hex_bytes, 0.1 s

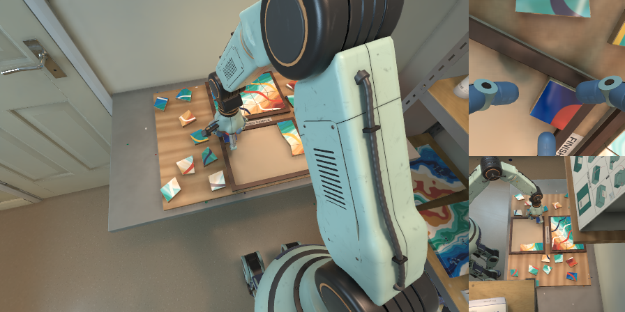R -14 641 431, 2 100 1, -20 -1 98, 57, tips 0 -36 137, 32 18 138, -32 18 138. Base. Camera 685, 0 87 49, 100 0 0

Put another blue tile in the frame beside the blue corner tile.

86082274B80080083899F8007F080E800800800800800800800800800
